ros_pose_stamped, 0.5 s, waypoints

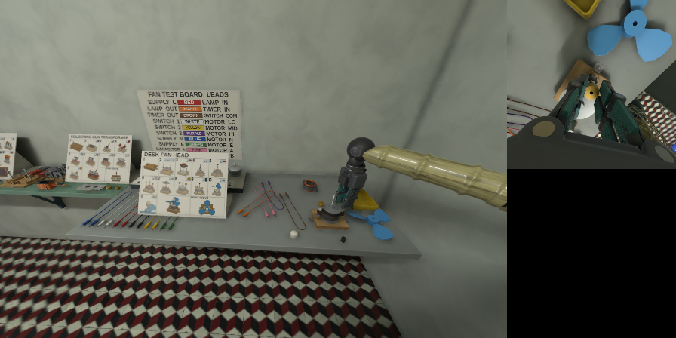R 716 -378 113, 0 0 -100, -96 -29 0, 23. Base. Camera 142 0 557, 89 1 -46, 1 -100 0
pose: {position: {x: 0.7163, y: -0.3783, z: 0.1126}, orientation: {x: -0.802, y: 0.597, z: 0.000, w: 0.001}}
gripper: {position: 0.0226}
base: {forward: 0.0000, left: 0.0000, turn_left: 0.000}

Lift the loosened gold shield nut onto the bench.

pose: {position: {x: 0.7165, y: -0.3793, z: 0.1132}, orientation: {x: -0.993, y: 0.122, z: -0.002, w: 0.003}}
gripper: {position: 0.0189}
base: {forward: -0.0001, left: 0.0000, turn_left: 0.000}
